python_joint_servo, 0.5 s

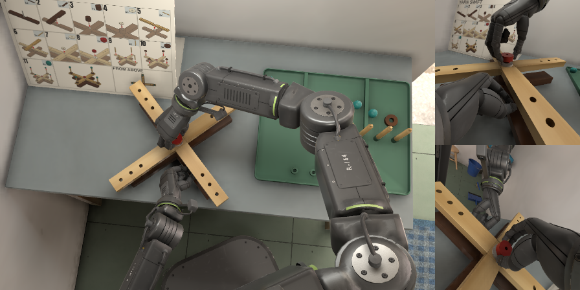R joints 57 24 -85 65 107 -61 -85, 485 -53 98, -2 3 -100, -34 94 3, 25, tips 13 21 104, 20 59 105, 5 58 105, -8 34 55, -18 33 50. L joints -1 13 -47 90 -20 -28 92, 403 -52 33, 15 -68 -71, -98 -20 0, 0, tips 15 -33 104, 14 -44 104, 6 -37 61, -8 -34 55, -18 -33 49. Torso joints 856. Base. Camera 186 -37 1130, 23 -10 -97, -40 -92 0
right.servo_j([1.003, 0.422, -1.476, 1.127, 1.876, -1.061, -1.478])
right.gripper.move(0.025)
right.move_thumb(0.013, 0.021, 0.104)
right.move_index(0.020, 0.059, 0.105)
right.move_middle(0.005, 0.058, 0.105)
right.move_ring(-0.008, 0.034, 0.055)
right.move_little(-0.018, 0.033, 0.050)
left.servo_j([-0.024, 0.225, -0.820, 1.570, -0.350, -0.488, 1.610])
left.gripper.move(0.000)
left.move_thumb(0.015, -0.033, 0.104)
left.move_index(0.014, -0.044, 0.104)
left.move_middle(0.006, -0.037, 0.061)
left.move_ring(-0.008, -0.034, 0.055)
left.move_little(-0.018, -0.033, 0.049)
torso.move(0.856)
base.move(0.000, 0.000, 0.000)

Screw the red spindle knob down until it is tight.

right.servo_j([0.998, 0.491, -1.508, 1.244, 1.838, -0.897, -1.263])
right.gripper.move(0.008)
right.move_thumb(0.015, 0.043, 0.097)
right.move_index(0.019, 0.047, 0.102)
right.move_middle(0.005, 0.046, 0.101)
right.move_ring(-0.008, 0.034, 0.050)
right.move_little(-0.017, 0.033, 0.046)
left.servo_j([-0.022, 0.223, -0.822, 1.558, -0.351, -0.488, 1.608])
left.move_thumb(0.013, -0.032, 0.104)
left.move_index(0.013, -0.046, 0.105)
left.move_middle(0.006, -0.037, 0.060)
